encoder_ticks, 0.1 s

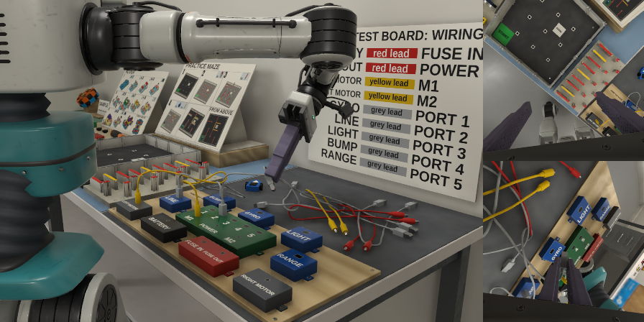R joints 84 99 -99 97 -66 109 -71, 176 -472 109, -51 43 -75, -75 20 63, 13. L joints 122 1 -95 69 -58 97 -112, 439 -43 330, 0 0 -100, 0 -100 0, 128. Torso joints 335. Base. Camera -709 -447 364, 97 4 -25, 4 -100 0
3009,3180,923,3153,1302,3290,1245,13,3438,2059,963,2831,1385,3154,779,128,335,0,0,2048

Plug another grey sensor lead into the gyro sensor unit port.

3015,3197,920,3160,1325,3290,986,0,3438,2059,963,2832,1385,3154,779,128,335,0,0,2048
